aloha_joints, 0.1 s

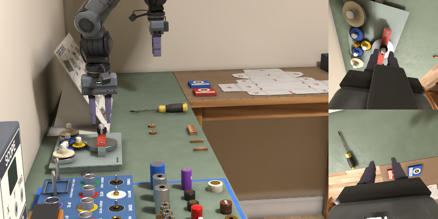R joints 38 57 -106 123 -43 -53 -45, 143 -230 182, 0 0 -100, 1 -100 0, 46. L joints 37 54 -87 83 -44 -23 21, 338 363 103, 0 0 -100, -100 -4 0, 30. Torso joints 718. Base. Camera 268 1793 526, -7 -96 -27, -100 8 -2
[0.651, 0.943, -1.519, 1.450, -0.765, -0.399, 0.360, 0.32, 0.656, 0.987, -1.849, 2.140, -0.749, -0.927, -0.777, 0.49, 0.718, 0.000, 0.000, 0.000]

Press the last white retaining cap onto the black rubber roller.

[0.657, 0.986, -1.450, 1.519, -0.848, -0.417, 0.563, 0.68, 0.656, 0.988, -1.849, 2.140, -0.749, -0.927, -0.777, 0.49, 0.718, 0.000, 0.000, 0.000]
